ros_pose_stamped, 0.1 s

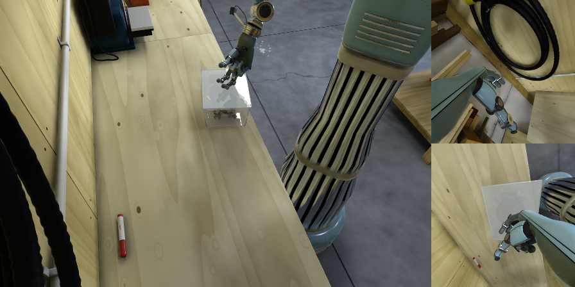R 204 -446 1107, 98 -20 -1, -1 1 -100, 64, tips 16 54 128, 25 125 127, 5 143 123, -9 63 71, -21 61 63. L 598 -25 1772, 0 0 -100, -100 0 0, 108, tips 16 -23 126, 25 -155 127, 6 -155 127, -11 -156 122, -28 -156 103. Camera 998 -28 1827, -55 -30 -78, -50 87 1
right_pose: {position: {x: 0.2040, y: -0.4458, z: 1.1073}, orientation: {x: -0.446, y: 0.553, z: -0.545, w: 0.446}}
right_gripper: {position: 0.0639}
right_thumb: {thumb_x: 0.0159, thumb_y: 0.0535, thumb_z: 0.1277}
right_index: {index_x: 0.0253, index_y: 0.1251, index_z: 0.1273}
right_middle: {middle_x: 0.0053, middle_y: 0.1427, middle_z: 0.1228}
right_ring: {ring_x: -0.0093, ring_y: 0.0635, ring_z: 0.0714}
right_little: {little_x: -0.0206, little_y: 0.0607, little_z: 0.0626}
left_pose: {position: {x: 0.5983, y: -0.0249, z: 1.7722}, orientation: {x: 0.706, y: -0.708, z: -0.001, w: 0.001}}
left_gripper: {position: 0.1080}
left_thumb: {thumb_x: 0.0161, thumb_y: -0.0229, thumb_z: 0.1264}
left_index: {index_x: 0.0249, index_y: -0.1552, index_z: 0.1273}
left_middle: {middle_x: 0.0065, middle_y: -0.1551, middle_z: 0.1273}
left_ring: {ring_x: -0.0114, ring_y: -0.1558, ring_z: 0.1225}
left_little: {little_x: -0.0280, little_y: -0.1557, little_z: 0.1031}

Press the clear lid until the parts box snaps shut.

right_pose: {position: {x: 0.1651, y: -0.4383, z: 1.1293}, orientation: {x: -0.441, y: 0.549, z: -0.549, w: 0.450}}
right_gripper: {position: 0.0622}
right_thumb: {thumb_x: 0.0160, thumb_y: 0.0531, thumb_z: 0.1275}
right_index: {index_x: 0.0253, index_y: 0.1256, index_z: 0.1273}
right_middle: {middle_x: 0.0063, middle_y: 0.1307, middle_z: 0.1268}
right_ring: {ring_x: -0.0094, ring_y: 0.0637, ring_z: 0.0706}
right_little: {little_x: -0.0199, little_y: 0.0605, little_z: 0.0623}
left_pose: {position: {x: 0.5970, y: -0.0248, z: 1.7728}, orientation: {x: 0.706, y: -0.708, z: 0.000, w: 0.001}}
